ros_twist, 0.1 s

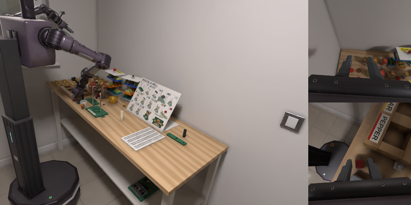R 343 17 32, -13 48 -87, 96 27 0, 36. L 619 367 525, 75 -23 -62, -30 -96 0, 37. Base. Camera -630 -1298 721, 80 44 -40, 52 -85 10

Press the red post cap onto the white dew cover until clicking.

right_twist: {linear: {x: 0.004, y: -0.004, z: -0.037}, angular: {x: 0.00, y: 0.00, z: 0.00}}
right_gripper: {position: 0.036}
left_twist: {linear: {x: 0.000, y: 0.000, z: 0.000}, angular: {x: 0.00, y: 0.00, z: 0.00}}
left_gripper: {position: 0.037}
cmd_vel: {linear: {x: 0.000, y: 0.000}, angular: {z: 0.00}}
